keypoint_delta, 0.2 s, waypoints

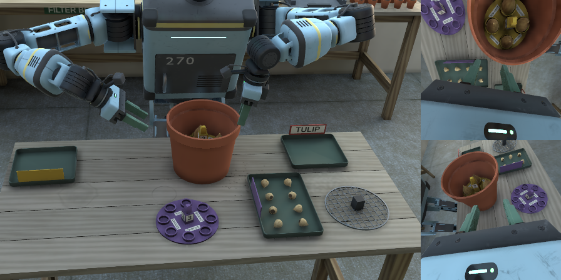R -146 794 1208, 80 59 10, 12 0 -99, 53. L 135 788 1246, -18 98 3, 11 -1 99, 45. Base. Camera 1780, 3 58 82, 100 -5 0

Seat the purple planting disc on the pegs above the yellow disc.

R502499499498502500498501500 L501500501500500499498499499 B500500500
